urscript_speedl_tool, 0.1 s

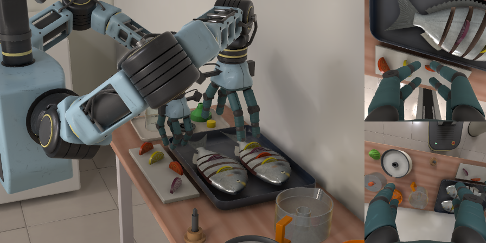R 96 506 1147, 0 100 0, -51 0 86, 112, tips 19 -66 131, 19 66 131, -19 66 131, -19 -66 131. L -23 719 1498, 1 100 0, 60 0 -80, 15, tips 19 16 131, 19 -16 131, -19 -16 131, -19 16 131. Base. Camera 808, 0 40 91, 100 0 0

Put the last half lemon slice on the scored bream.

speedl(in_tool([0.000, 0.000, 0.000, 0.00, 0.00, 0.00]), a=5) # right
rq_move(0) # right
set_thumb([0.000, 0.000, 0.000]) # right
set_index([0.000, 0.000, 0.000]) # right
set_middle([0.000, 0.000, 0.000]) # right
set_ring([0.000, 0.000, 0.000]) # right
speedl(in_tool([-0.077, -0.114, 0.015, -0.02, 0.01, -0.40]), a=5) # left
rq_move(220) # left
set_thumb([0.000, 0.000, 0.000]) # left
set_index([0.000, 0.000, 0.000]) # left
set_middle([0.000, 0.000, 0.000]) # left
set_ring([0.000, 0.000, 0.000]) # left
set_base([0.000, 0.000, 0.00])
